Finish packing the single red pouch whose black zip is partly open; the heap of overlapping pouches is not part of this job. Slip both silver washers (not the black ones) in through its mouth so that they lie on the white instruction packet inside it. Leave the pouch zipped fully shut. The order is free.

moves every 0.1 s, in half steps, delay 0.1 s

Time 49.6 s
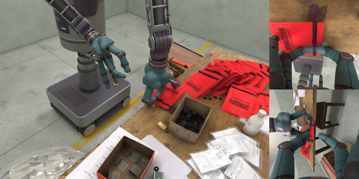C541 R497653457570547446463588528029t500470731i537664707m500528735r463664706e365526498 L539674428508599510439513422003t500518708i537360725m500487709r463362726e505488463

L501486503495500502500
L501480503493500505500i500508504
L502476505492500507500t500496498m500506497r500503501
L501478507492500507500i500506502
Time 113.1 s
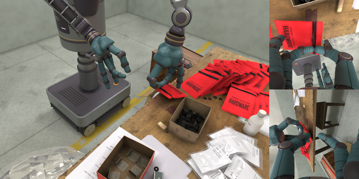C541 R497653457570547446463588528029t500470732i537664707m500528735r463664706e365527498 L542655431485598487427480435000t500516709i537376732m500488711r463374732e515472480

L503486506498500504500
L503488506498500504500
L503492504
hold
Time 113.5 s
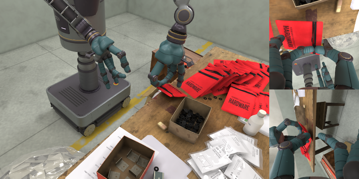C541 R497653457570547446463588528029t500470732i537664707m500528735r463664706e365527498 L542654432483597486427478435000t500516709i537376732m500488711r463374732e516471483

hold
hold
hold
hold
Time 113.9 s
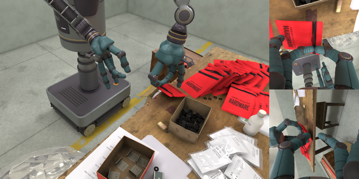C541 R497653457570547446463588528029t500470731i537664707m500528735r463664706e365527498 L542654432483597485427477435000t500516709i537376732m500488711r463374732e516471483

hold
hold
hold
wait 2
R515508492496502495500e519528499 L496504500503500495500
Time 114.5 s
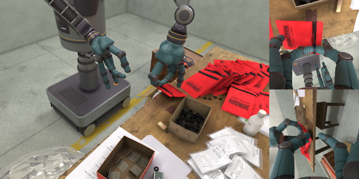C541 R497653457570547446463588528029t500470732i537664707m500528735r463664706e365527498 L542654432483597485427477435000t500516709i537376732m500488711r463374732e516471483

R532518483493504492500 L492514498507500490500
R543528475490504488500 L487522495510500490500
R546526470487504486500 L489520494511500488500
R546530473487504486500e532596508 L488520496512500486500
